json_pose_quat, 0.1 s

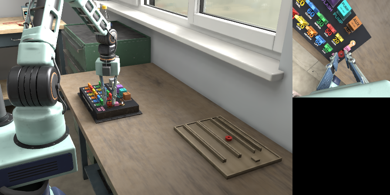R 351 383 85, -1 0 -100, 89 -45 -1, 24. Base. Camera -15 -785 645, 39 82 -41, 91 -42 0
{"arm": {"position": [0.351, 0.383, 0.085], "rotation": [0.003, -0.851, -0.525, 0.003], "gripper": 0.024}, "base": [0.000, 0.000, 0.000]}

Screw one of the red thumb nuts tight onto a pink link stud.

{"arm": {"position": [0.351, 0.382, 0.086], "rotation": [-0.001, -0.842, -0.539, 0.006], "gripper": 0.039}}
